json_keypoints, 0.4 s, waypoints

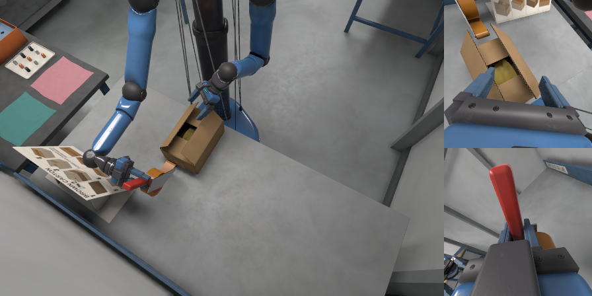R 677 -243 246, 40 91 -14, 72 -41 -57, 26. L 339 -65 223, 26 -66 -71, -93 -37 1, 94. Base. Camera 1019 91 1239, -43 -4 -90, 1 100 -5
{"right": {"points": [629.0, -352.1, 263.8, 660.3, -234.0, 259.7, 693.4, -252.8, 233.3]}, "left": {"points": [308.3, 14.3, 307.6, 286.3, -85.9, 223.2, 392.3, -43.8, 222.6]}, "base": [0.0, 0.0, 0.000]}

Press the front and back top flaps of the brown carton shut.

{"right": {"points": [628.2, -348.7, 212.9, 668.0, -235.5, 202.9, 681.8, -243.3, 190.1]}, "left": {"points": [306.1, 19.2, 295.8, 286.9, -81.1, 210.8, 391.9, -36.6, 211.0]}, "base": [-0.1, -0.1, 0.000]}
